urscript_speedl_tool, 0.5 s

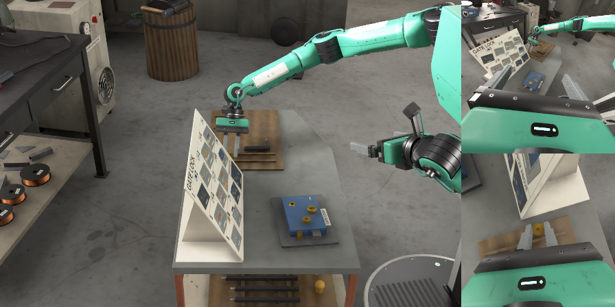R -16 1091 1630, -8 82 -57, -99 -1 14, 25. L 325 703 1092, -39 37 84, 91 4 41, 110. Base. Camera 1152, -1 56 83, 100 1 0

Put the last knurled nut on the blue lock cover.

speedl(in_tool([0.049, -0.262, -0.016, 0.00, 0.00, 0.00]), a=5) # right
rq_move(222) # right
speedl(in_tool([0.001, 0.002, 0.000, 0.00, 0.00, 0.00]), a=5) # left
rq_move(0) # left
set_base([0.000, 0.000, 0.000])
